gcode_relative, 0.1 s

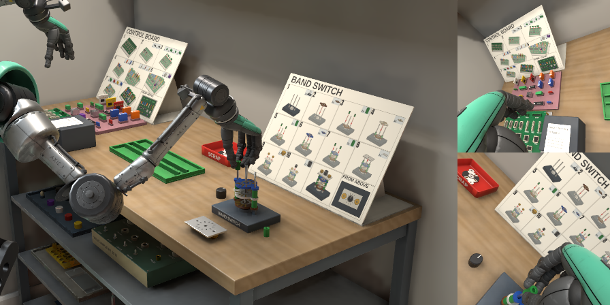R 282 -672 975, 0 1 -100, 92 -40 0, 3, tips 16 39 124, 22 57 125, 4 57 125, -13 51 121, -28 53 109. L 506 -67 1127, 0 0 -100, -100 0 0, 96, tips 15 12 123, 21 -106 124, 4 -106 125, -13 -107 122, -28 -104 102. Base. Camera -1091 -1107 1525, 89 30 -34, 32 -95 1

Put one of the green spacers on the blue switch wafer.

T1 G91 G1 X0.1 Y0.3 Z-6.1 A0.0 B0.0 C0.0 S0.0
